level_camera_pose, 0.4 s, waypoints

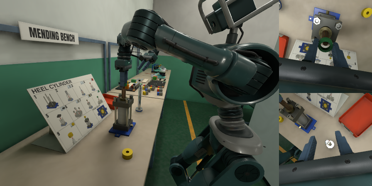R 20 114 930, -55 77 -33, -52 0 86, 46. L -73 163 682, 0 100 -1, -25 -1 -97, 33. Base. Camera 430, 2 30 95, 100 -5 0
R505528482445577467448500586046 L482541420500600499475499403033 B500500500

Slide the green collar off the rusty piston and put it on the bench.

L478536415500600499478499403000
